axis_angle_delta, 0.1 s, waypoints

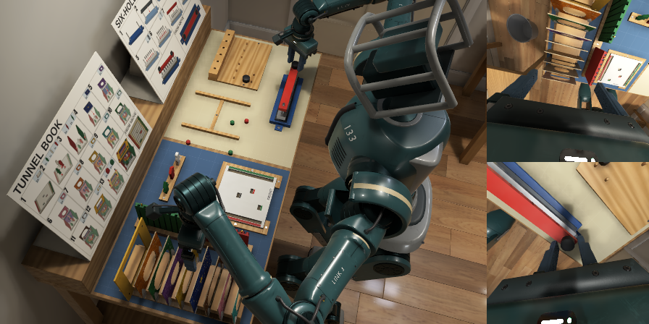R 304 -384 898, 1 1 -100, 81 -59 0, 37. L 384 372 1084, -1 0 -100, 0 -100 0, 110. Base. Camera 223 770 2067, 11 -53 -84, -97 -26 4

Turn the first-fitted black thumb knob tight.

right position: 0.0 0.1 0.1; rotation: 0.72 0.68 0.12 0.2; gripper: 3.8
left position: 0.0 -0.1 0.0; rotation: -0.02 -0.99 0.12 0.7
base: 0.1 0.0 0.0
